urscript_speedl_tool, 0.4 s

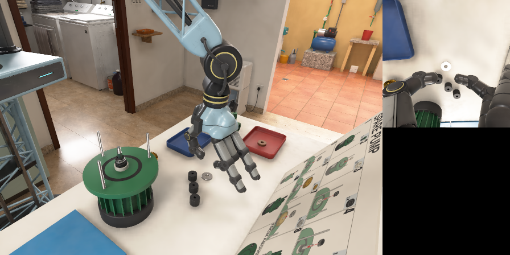R 61 410 515, -2 100 0, 73 1 -69, 35, tips 0 -31 158, 30 125 157, 0 28 160, -30 123 159. Base. Camera 467, 2 51 86, 100 -3 0

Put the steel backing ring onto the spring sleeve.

speedl(in_tool([0.003, 0.000, 0.030, 0.00, 0.00, 0.00]), a=5)
rq_move(196)
set_thumb([0.000, 0.000, 0.000])
set_index([0.000, 0.000, 0.000])
set_middle([0.000, 0.000, 0.000])
set_ring([0.000, 0.000, 0.000])
set_base([0.000, 0.000, 0.000])
